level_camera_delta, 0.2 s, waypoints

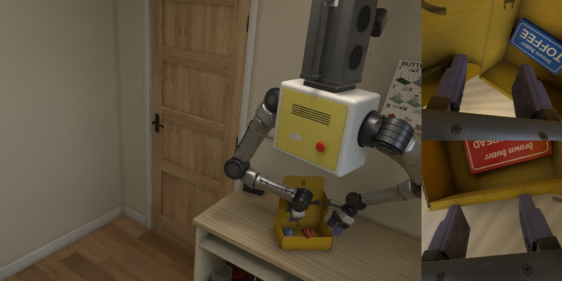R 638 995 1420, -47 88 -2, -4 0 100, 56. L 444 947 1456, -3 82 58, 4 58 -82, 52. Base. Camera 1076, 2 38 93, 100 -6 0

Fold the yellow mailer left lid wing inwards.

R500507499500500498501 L477501463500500500501 B500500500
